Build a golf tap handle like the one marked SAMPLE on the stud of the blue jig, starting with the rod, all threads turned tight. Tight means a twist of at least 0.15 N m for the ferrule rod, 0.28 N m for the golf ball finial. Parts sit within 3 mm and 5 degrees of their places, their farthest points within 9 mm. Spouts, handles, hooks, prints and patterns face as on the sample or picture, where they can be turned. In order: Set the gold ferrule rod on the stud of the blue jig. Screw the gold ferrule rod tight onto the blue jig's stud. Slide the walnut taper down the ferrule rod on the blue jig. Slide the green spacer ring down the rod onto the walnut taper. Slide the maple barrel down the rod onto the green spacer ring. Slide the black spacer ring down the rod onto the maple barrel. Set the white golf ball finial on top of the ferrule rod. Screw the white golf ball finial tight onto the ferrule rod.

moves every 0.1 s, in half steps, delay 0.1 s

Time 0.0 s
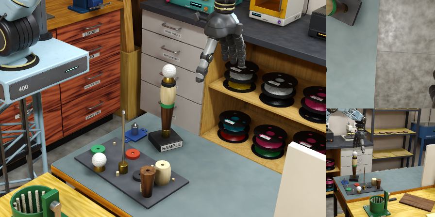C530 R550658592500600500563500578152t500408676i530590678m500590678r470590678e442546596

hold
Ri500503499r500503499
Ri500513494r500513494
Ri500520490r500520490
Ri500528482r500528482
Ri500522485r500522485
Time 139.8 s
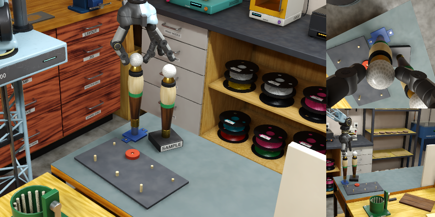C530 R487653592500600500592500539041t500466676i530595676m500531679r470606672e383535606

R500500500500460500500t500491500i500515492m500508500r500509493
R499500498500440500500t500493500i500517491m500506500r500509494
R498500499500428500500t500497500i500517490r500512491
R500500500500422500500i500515489r500512491e492514458
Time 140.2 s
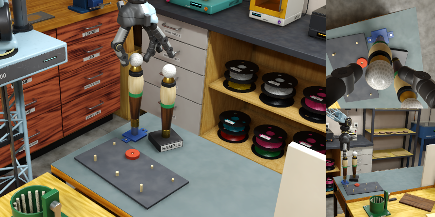C530 R487653592500600500580500560053t500460676i530606671m500537679r470611668e382536604

R500500500500420500500t500501500i500513490r500510492
R501500498500420500500i500510492
R500500500500420500500r500503497
R500500500500420500500
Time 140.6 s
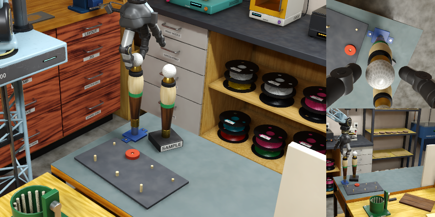C530 R487653592500600500536500593054t500460676i530622659m500537679r470624658e380539595

R500500500502420501500r500502498e490528443
R498500499502420501500i500501499r500504496
R500500500500420500500
R500500500500422500500
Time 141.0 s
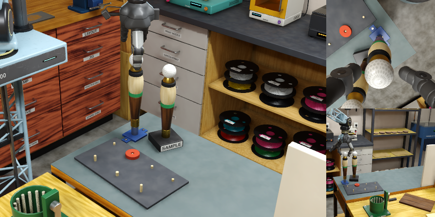C530 R487653592500600501480499598054t500460676i530624657m500537679r470622660e378544585

R500500500500422500500
R499500498500422500500r500503497
R498500499500420500500e497546439
R499500502500420500500
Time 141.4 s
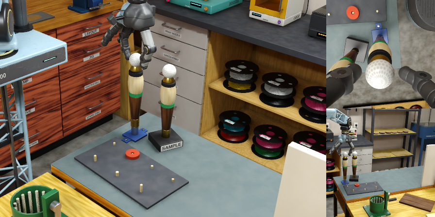C530 R487653592500600500431500572054t500460676i530625657m500537679r470622660e377551574

R501502498500420500500r500503497
R501500498500422500500
R500500500500426500500
R500500500500452500500
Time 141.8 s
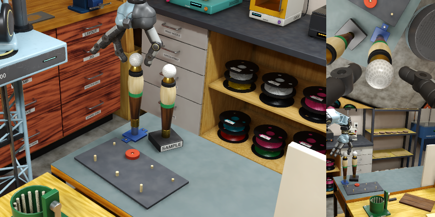C530 R487653592500600500403500523054t500460676i530625657m500537679r470621661e377561562

Rr500503497
hold
hold
Rr500503497
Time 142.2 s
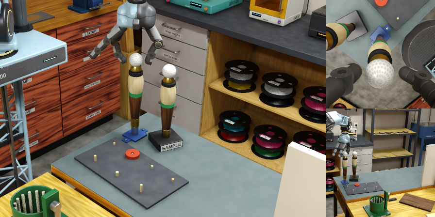C530 R487653592500600500400500502054t500460676i530625657m500537679r470620661e377564558

Rt500503500m500495499r500505495
Rt500505500m500494499
hold
Rt500505500m500495500
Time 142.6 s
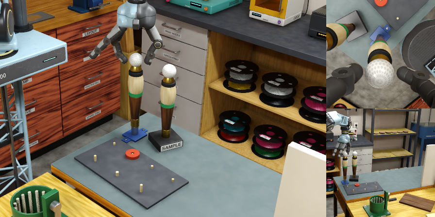C530 R487653592500600500400500502047t500463676i530625657m500533678r470619662e377564558

Rt500505500m500496500
Rt500505500m500496500
Rt500499500m500495500
Rt500502499i500499501m500496499
R500500500500510500500t500507498i500495504m500490497r500503498
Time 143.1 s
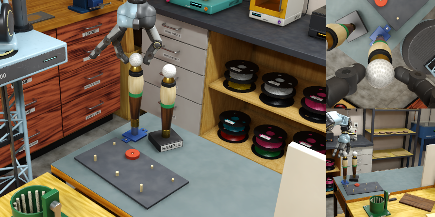C530 R487653592500600500400500502040t500466676i530625657m500529678r470619662e377564558

R500500500500528500500t500513497i500493506m500484495r500498501
R501500502500548500500t500513497i500492506m500484495r500494504
R499500502500566500500i500492506m500483495r500492506
R500500500500576500500t500512497i500492506r500492505
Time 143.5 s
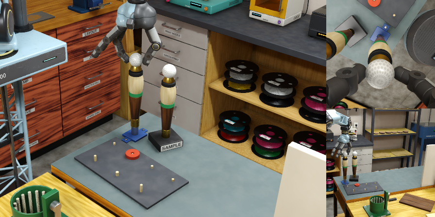C530 R487653592500600500403500526037t500468676i530617663m500528678r470615664e377561562

R500500500500580500500i500492505r500492505
R502500501500580500500i500492505r500492505e504460549
R502500501500580500500i500492505r500492505
R500500500500580500500i500492505r500492505
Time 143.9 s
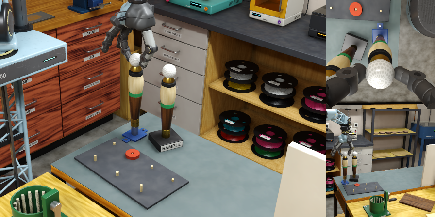C530 R487653592500600500432500574037t500468676i530608669m500528678r470606670e377552572

R500500500500580500500i500492504r500492504
R500500500500580500500i500492504
R500500500500580500500i500493504r500496502
R502500501500578500500r500497501
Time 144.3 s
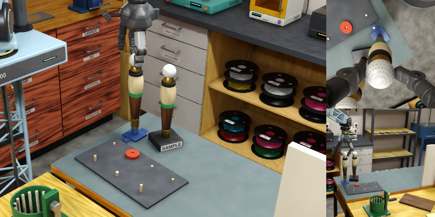C530 R487653592500600501483499598037t500468676i530598674m500528678r470597675e378544584

R500500500499578502500
R500500500499580502500e510480545
R502500501498580499500
R500500500498580499500
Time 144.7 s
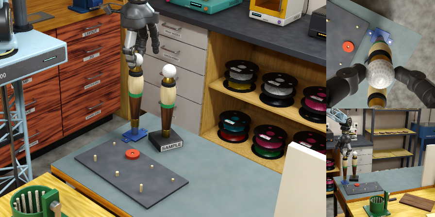C530 R487654592500600501538500593037t500468676i530595676m500528678r470595676e380539594

R500500500500580500500
R500500500500580500500
R500500500500580500500
R500500500500562500500
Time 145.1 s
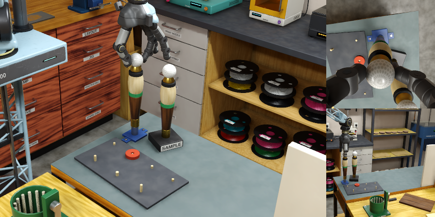C530 R487654592500600501582500558037t500468676i530595676m500528678r470595676e382536603

R500500500500532500500
hold
hold
Rt500509498m500486496
Rt500503499m500495499
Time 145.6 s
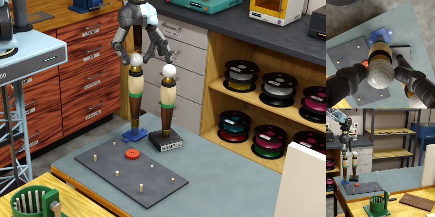C530 R487654592500600501592500539037t500468676i530595676m500528678r470595676e383535606

Rt500499500m500501500
hold
R500500500500502500500t500499500m500501500
R500500500500498500500t500499500
R500500500500482500500t500497500m500503500e498506485
R500500500500460500500t500493500i500510495m500508500r500510495
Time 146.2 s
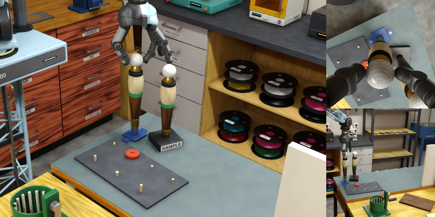C530 R487654592500600501592500540042t500466676i530595676m500530678r470595676e383535606

R500500500500440500500t500492500i500517491m500507500r500519489
R500500500500428500500t500496500i500522486r500520488
R499500502500422500500t500499500i500519487r500519487
R500500500500420500500i500511491r500513491e490516457
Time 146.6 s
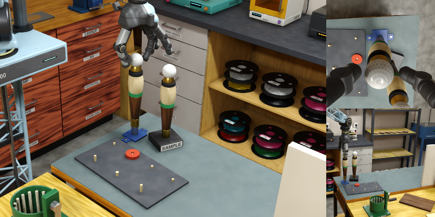C530 R487654592500600500566500575055t500460676i530613666m500537678r470613666e382536601

R500500500500420500500i500508493r500508494
R500500500500422500500r500504497
R500500500500422500500
R498500499500420500500i500502499r500501499
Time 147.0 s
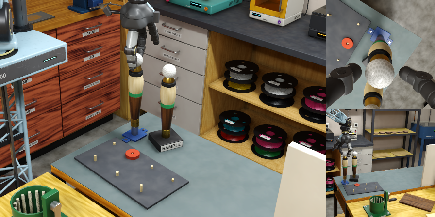C530 R487654592500600500516500599055t500460676i530623658m500538678r470624658e380540593

R498502499502420501500
R500502500502422501500e493534440
R500500500500422500500r500502498
R500500500500420500500
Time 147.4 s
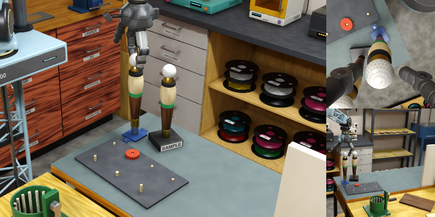C530 R487654592500600501461499592055t500460676i530625657m500538678r470622659e378545582

R500500500500420500500
R501500498500422500500
R501500498500422500500
R498500499500422500500e501550440
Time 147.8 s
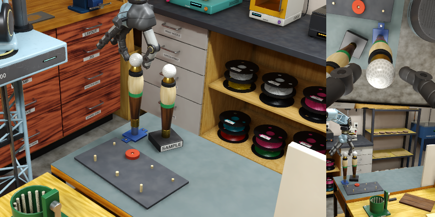C530 R487654592500600500417500556055t500460676i530625657m500538678r470622659e377553571

R500500500502422501500
R500500500502426501500
R500500500500452500500
hold
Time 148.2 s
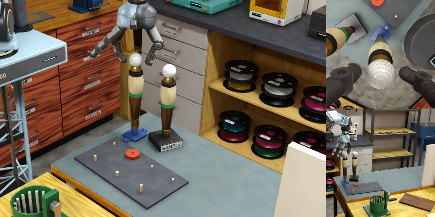C530 R487654591500600501400500506055t500460676i530625657m500538678r470622659e377563559

R499500502500498500500
hold
hold
Rt500503500m500496500
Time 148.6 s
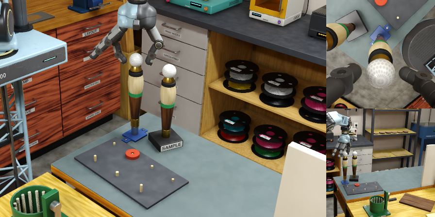C530 R487654592500600501400500503055t500460676i530625657m500538678r470622659e378565558

Rt500505500m500495500
Rm500495500
R500500500500502500500t500505500m500495500
Rt500505500m500495500
Rt500505500m500495500
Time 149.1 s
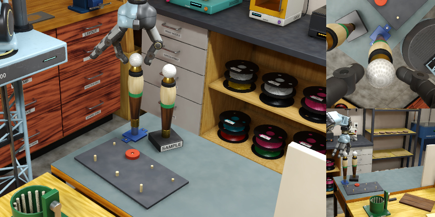C530 R487654592500600501400500504045t500464676i530625657m500532678r470622659e378564558

Rt500505500m500495500
R500500500500504500500t500502499m500497499r500502498
R500500500500518500500t500506498i500497502m500490497r500499500
R500500500500536500500t500510497i500493506m500483495r500496504
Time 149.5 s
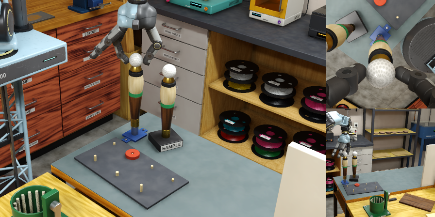C530 R487654592500600501400500506039t500467676i530625657m500530678r470622659e378564558

R500500500500556500500t500511497i500493506m500482494r500493506
R498500499498572499500t500512497i500492506m500482494r500493505
R500498500498578499500i500492506r500493505
R500498500500580500500i500492506r500493505
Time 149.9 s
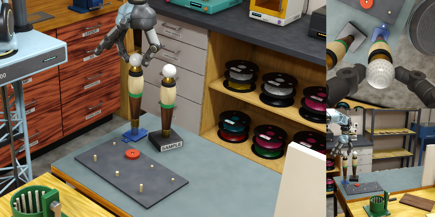C530 R487654592500600500411500546037t500468675i530616664m500528678r470613666e377558565

R498498499500580500500i500492505r500493505
R498498499500580500500i500492505r500494504
R500498500498578499500i500492505r500497502
R500498500500578500500i500492505r500501500e506468552
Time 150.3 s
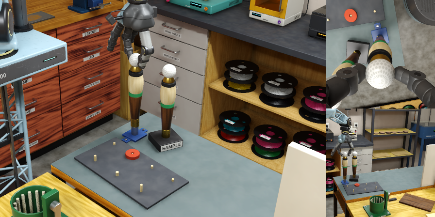C530 R487654592500600500450500587037t500468676i530606671m500528678r470606672e377548577

R498498499500580500500r500500499
R500500500500580500500i500497502r500501499
R499500502500580500500
R499498502500578500500
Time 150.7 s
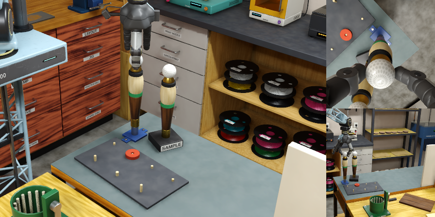C530 R487654592500600500504500600037t500468676i530600675m500528678r470603674e379542588

R498498499500578500500i500501499
R499500502500578500500e509484540
R499500502500580500500
R500500500500580500500i500498500
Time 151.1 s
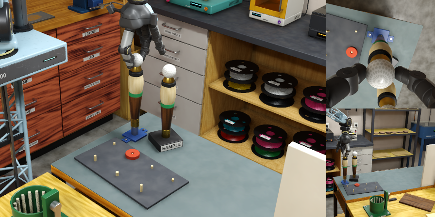C530 R487654592500600500556500583037t500468676i530601674m500528678r470602674e381538598

R499498502500580500500
R499498502500574500500i500496501
R499500502500548500500i500496502
hold
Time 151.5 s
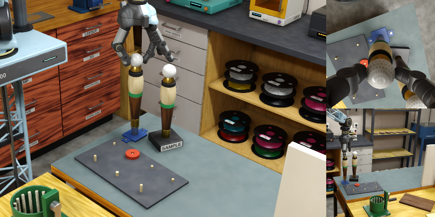C530 R487654591500600500591500542037t500468676i530597675m500528678r470602674e383535605

hold
hold
Rt500506499m500491498r500503498
R499498502500500500500t500501500i500501500m500499500r500501500
Rt500499500m500501500
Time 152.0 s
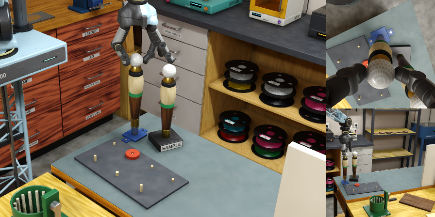C530 R487654591500600500592500539038t500468676i530595676m500529678r470602674e383535606

R499500502
Rt500499500m500501500
R500500500500496500500i500501499m500501500
R500500500500480500500t500495500i500506496m500505500r500505497
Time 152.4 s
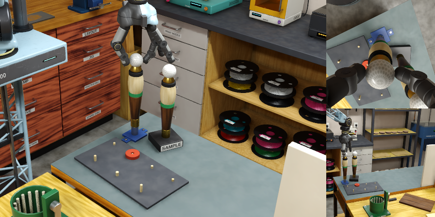C530 R487654592500600500592500539041t500466676i530596676m500531678r470603673e383535607

R500500500500462500500t500492500i500515491m500507500r500513491e496508478
R500500500500440500500i500519489r500512492
R499500498500428500500t500497500i500519487r500510493
R500500500500422500500i500513490r500509492
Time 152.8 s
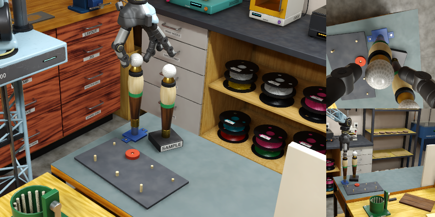C530 R487654592500600500576500565054t500460676i530612667m500537678r470614666e382536603

R500500500500420500500i500509492
R500500500500420500500i500506495r500508493e491518454
R498500499500422500500i500503498r500509492
R500500500500422500500i500502499
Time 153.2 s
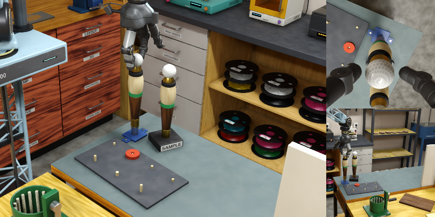C530 R487654592500600500529500596055t500460676i530623658m500538678r470619662e380539596

R500500500500420500500r500505496
R500500500499420502500
R498500499500422500500e494534442
R498500499502422501500
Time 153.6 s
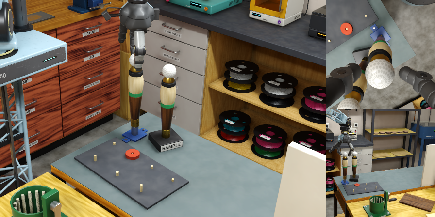C530 R487654592500600500473500596055t500460676i530625657m500538678r470624657e378543586

R498500499502422501500
R501500498500420500500
R502502501500420500500
R500502500500422500500
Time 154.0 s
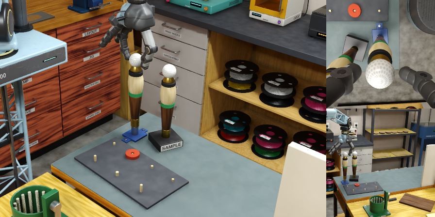C530 R487654592500600500426500567055t500460676i530624657m500538678r470625657e377551573

R498500499500422500500
R500500500500422500500
R500500500500426500500
R500500500500452500500
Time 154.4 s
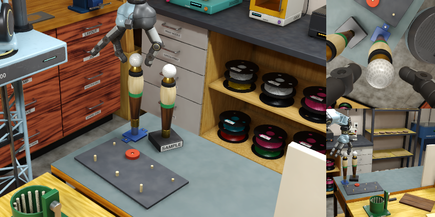C530 R487654592500600500402500518055t500460676i530624657m500538678r470625657e377560563

hold
hold
hold
hold
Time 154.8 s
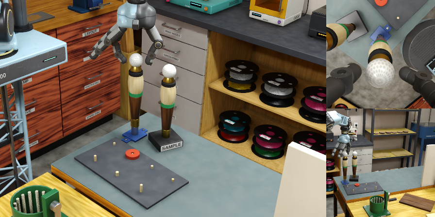C530 R487654592500600500400500503055t500460676i530624657m500538678r470625657e377563559

R500500500t500504500m500497500
Rt500505500m500495500
Rt500505500
Rt500505500m500495500
Rt500505500m500495500
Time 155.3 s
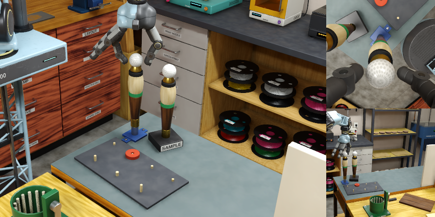C530 R487654592500600500400500504047t500463676i530624657m500534678r470625657e377563559

Rt500505500m500495500
Rt500505500m500495500
R500500500500504500500t500503499m500497499r500499501
R500500500499520502500t500507498i500496504m500490497r500496504
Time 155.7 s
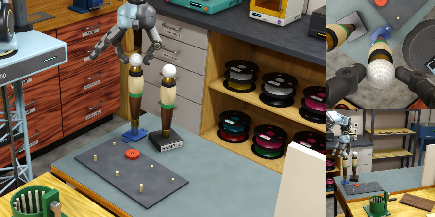C530 R487654592500600500400500504040t500467676i530624657m500530678r470625657e377563559

R500500500499538502500t500511497i500493506m500483495r500493506
R500500500500556500500t500512496i500493506m500482494r500492507e499468533
R498500499498570499500t500512496i500492506m500481494r500490508
R498500499498578499500i500492506r500492506
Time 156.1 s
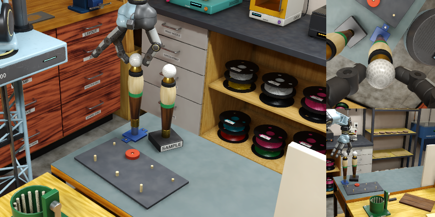C530 R487654592500600500404500527037t500468676i530619662m500529678r470618663e377559563

R500498500500580500500t500512497i500492506
R498498499500580500500i500492505m500482495r500495503
R498498499500580500500i500492505e503464553
R500498500498580499500
